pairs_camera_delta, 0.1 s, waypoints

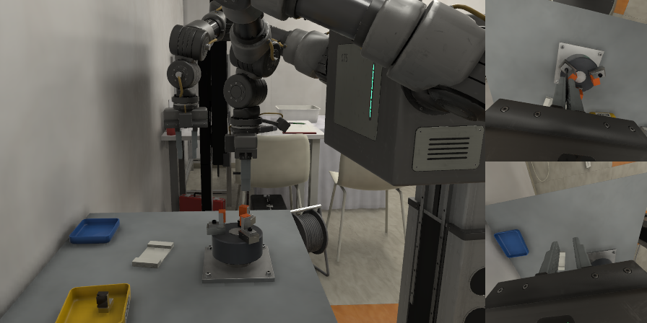R -147 -21 1114, 0 97 25, 99 -3 10, 26. L 7 52 937, 0 97 24, 0 24 -97, 4. Base. Camera 457, 0 -97 -25

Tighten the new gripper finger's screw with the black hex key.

R: position x=+1 y=+0 z=-1 rotation rx=-0.1 ry=+0.7 rz=+0.4 | L: position x=+2 y=+0 z=+4 rotation rx=+0.0 ry=+57.4 rz=+14.4 grip=-4 | base forward=+0 left=+0 turn_left=+0.0
